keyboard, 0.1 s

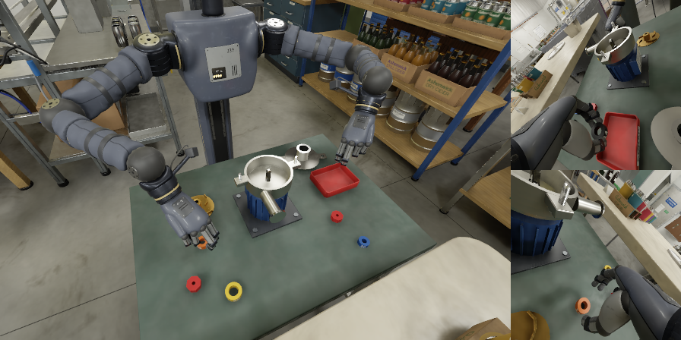R -133 537 301, 0 100 0, 79 0 -62, 55, tips 15 11 124, 24 82 125, 7 82 125, -10 41 66, -21 39 59. L 265 471 523, 0 100 0, 45 0 89, 24, tips 15 -25 125, 24 -64 126, 6 -64 125, -10 -42 56, -22 -42 51. Camera 591, 1 71 70, 100 -1 0

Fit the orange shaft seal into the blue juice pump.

R> x1 L> f15 x15
